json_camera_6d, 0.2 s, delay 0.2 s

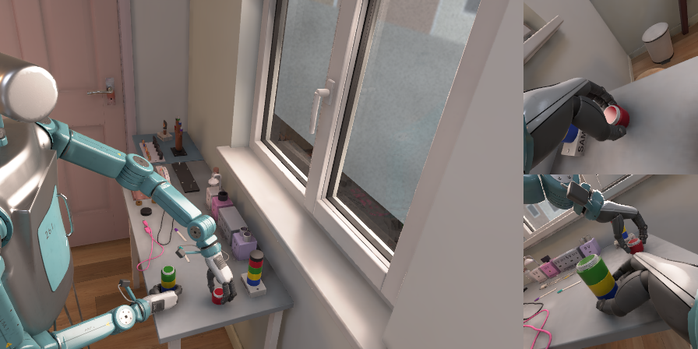R -300 361 1282, -9 -13 99, 99 7 10, 24, tips 15 20 124, 14 73 125, 6 45 63. L -135 379 1261, -11 87 49, -77 -38 51, 39, tips 15 -19 125, 24 -73 125, 6 -73 125. Base. Camera 980, 11 -87 -49
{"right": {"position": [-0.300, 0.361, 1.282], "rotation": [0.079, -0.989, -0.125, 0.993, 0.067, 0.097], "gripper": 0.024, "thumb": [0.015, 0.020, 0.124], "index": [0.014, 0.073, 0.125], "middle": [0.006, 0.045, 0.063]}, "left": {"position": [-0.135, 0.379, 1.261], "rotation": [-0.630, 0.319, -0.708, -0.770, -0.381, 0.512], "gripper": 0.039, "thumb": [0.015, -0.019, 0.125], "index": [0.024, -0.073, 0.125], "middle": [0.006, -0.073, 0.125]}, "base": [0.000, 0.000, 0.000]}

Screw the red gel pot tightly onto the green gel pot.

{"right": {"position": [-0.300, 0.361, 1.283], "rotation": [0.079, -0.989, -0.123, 0.993, 0.067, 0.097], "gripper": 0.009, "thumb": [0.015, 0.047, 0.116], "index": [0.019, 0.047, 0.117], "middle": [0.006, 0.045, 0.063]}, "left": {"position": [-0.136, 0.325, 1.231], "rotation": [-0.322, 0.436, -0.841, -0.940, -0.250, 0.230], "gripper": 0.022, "thumb": [0.017, -0.044, 0.118], "index": [0.022, -0.060, 0.123], "middle": [0.006, -0.060, 0.122]}, "base": [0.000, 0.000, 0.000]}
